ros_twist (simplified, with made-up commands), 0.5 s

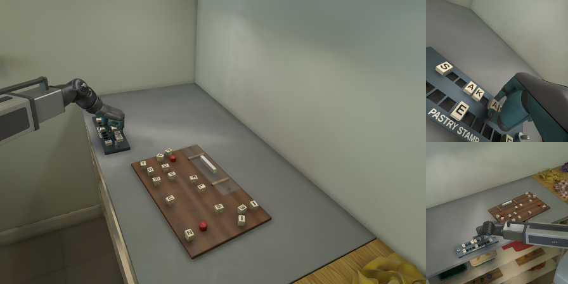R 659 269 29, 3 -3 -100, 96 -28 3, 1, tips 16 33 121, 16 66 123, 7 33 70, -8 28 64, -17 31 56. Base. Camera 215 -700 654, 60 59 -54, 72 -69 6

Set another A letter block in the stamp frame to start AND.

twist: {linear: {x: 0.000, y: 0.000, z: 0.000}, angular: {x: 0.00, y: 0.00, z: 0.00}}
gripper: {position: 0.004}
thumb: {thumb_x: -0.002, thumb_y: -0.030, thumb_z: 0.011}
index: {index_x: -0.004, index_y: 0.030, index_z: 0.006}
middle: {middle_x: 0.000, middle_y: 0.000, middle_z: 0.000}
ring: {ring_x: 0.000, ring_y: 0.000, ring_z: 0.001}
little: {little_x: 0.000, little_y: 0.000, little_z: 0.000}
cmd_vel: {linear: {x: 0.000, y: 0.000}, angular: {z: 0.000}}
